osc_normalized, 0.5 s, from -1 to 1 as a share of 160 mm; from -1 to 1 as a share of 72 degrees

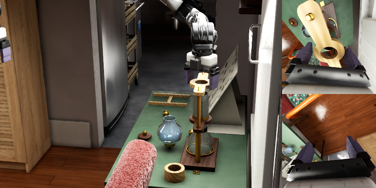R 537 12 379, 0 0 -100, 0 -100 0, 94. L 272 691 286, 0 0 -100, 26 97 0, 89. Base. Camera 1733 1199 845, -83 -42 -36, -44 90 -3

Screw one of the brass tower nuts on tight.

[0.000, 0.000, 0.000, 0.000, 0.000, 0.000, -1.00, -0.041, -0.086, 0.215, 0.000, 0.000, 0.000, -0.89, 0.000, 0.000, 0.000]
